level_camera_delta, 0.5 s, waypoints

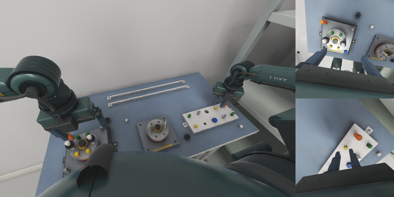R 367 471 386, -1 100 0, 92 0 -39, 28. L -198 340 171, 0 100 0, 95 -1 31, 107. Base. Camera 530, 0 74 67, 100 0 0

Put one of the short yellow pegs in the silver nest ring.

R505507502501499499500 L500500500 B500500500
